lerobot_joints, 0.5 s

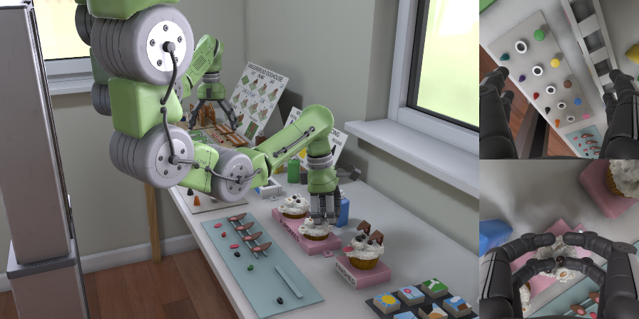R joints -26 -1 49 53 131 118 -65, 525 -29 66, 14 -11 -98, -65 -76 0, 8, tips 18 -11 131, 18 12 131, -18 13 131, -18 -12 130. L joints 46 2 68 39 126 140 -130, 415 539 167, 0 0 -100, 86 -50 0, 126, tips 18 74 147, 18 -74 147, -18 -74 147, -18 74 147. Torso joints 787. Base. Camera -33 -890 639, 33 87 -37, 93 -36 -2
{"right_j1.pos": -25.6, "right_j2.pos": -1.0, "right_j3.pos": 48.7, "right_j4.pos": 52.8, "right_j5.pos": 130.8, "right_j6.pos": 118.2, "right_j7.pos": -64.9, "right_grip.pos": 6, "right_thumb_x.pos": 18.1, "right_thumb_y.pos": -11.2, "right_thumb_z.pos": 130.9, "right_index_x.pos": 18.4, "right_index_y.pos": 12.3, "right_index_z.pos": 130.8, "right_middle_x.pos": -18.4, "right_middle_y.pos": 13.2, "right_middle_z.pos": 130.9, "right_ring_x.pos": -18.4, "right_ring_y.pos": -12.4, "right_ring_z.pos": 130.5, "left_j1.pos": 45.7, "left_j2.pos": 1.7, "left_j3.pos": 67.8, "left_j4.pos": 39.3, "left_j5.pos": 126.5, "left_j6.pos": 139.6, "left_j7.pos": -129.6, "left_grip.pos": 100, "left_thumb_x.pos": 18.4, "left_thumb_y.pos": 74.0, "left_thumb_z.pos": 146.6, "left_index_x.pos": 18.4, "left_index_y.pos": -74.1, "left_index_z.pos": 146.5, "left_middle_x.pos": -18.4, "left_middle_y.pos": -74.1, "left_middle_z.pos": 146.5, "left_ring_x.pos": -18.4, "left_ring_y.pos": 74.1, "left_ring_z.pos": 146.5, "t1.pos": 787.1, "forward.pos": 0.0, "left.pos": 0.0, "turn_left.pos": 0.0}

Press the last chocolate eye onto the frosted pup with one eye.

{"right_j1.pos": -20.9, "right_j2.pos": 3.1, "right_j3.pos": 48.2, "right_j4.pos": 48.3, "right_j5.pos": 137.1, "right_j6.pos": 122.9, "right_j7.pos": -71.3, "right_grip.pos": 0, "right_thumb_x.pos": 18.1, "right_thumb_y.pos": -5.3, "right_thumb_z.pos": 131.0, "right_index_x.pos": 18.4, "right_index_y.pos": 4.6, "right_index_z.pos": 130.8, "right_middle_x.pos": -18.4, "right_middle_y.pos": 4.3, "right_middle_z.pos": 131.0, "right_ring_x.pos": -18.4, "right_ring_y.pos": -4.7, "right_ring_z.pos": 130.6, "left_j1.pos": 45.8, "left_j2.pos": 1.7, "left_j3.pos": 67.9, "left_j4.pos": 39.3, "left_j5.pos": 126.5, "left_j6.pos": 139.7, "left_j7.pos": -129.7, "left_grip.pos": 100, "left_thumb_x.pos": 18.4, "left_thumb_y.pos": 74.0, "left_thumb_z.pos": 146.6, "left_index_x.pos": 18.4, "left_index_y.pos": -74.1, "left_index_z.pos": 146.5, "left_middle_x.pos": -18.4, "left_middle_y.pos": -74.1, "left_middle_z.pos": 146.5, "left_ring_x.pos": -18.4, "left_ring_y.pos": 74.1, "left_ring_z.pos": 146.5, "t1.pos": 787.1, "forward.pos": -0.2, "left.pos": -0.2, "turn_left.pos": 0.0}
